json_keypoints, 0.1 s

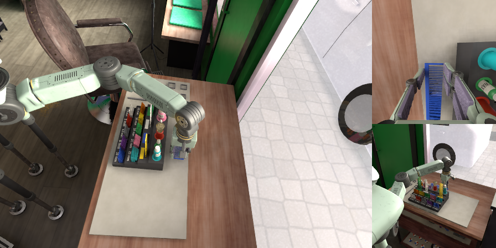R 843 -53 63, 0 0 -100, -100 3 0, 40. Base. Camera 767 -429 798, 11 57 -81, 99 4 16
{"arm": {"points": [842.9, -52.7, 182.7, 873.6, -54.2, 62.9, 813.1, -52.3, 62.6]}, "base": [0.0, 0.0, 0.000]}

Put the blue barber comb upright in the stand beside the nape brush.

{"arm": {"points": [839.5, -46.2, 236.6, 867.3, -52.2, 117.0, 813.8, -53.3, 116.5]}, "base": [-0.1, 0.0, 0.000]}
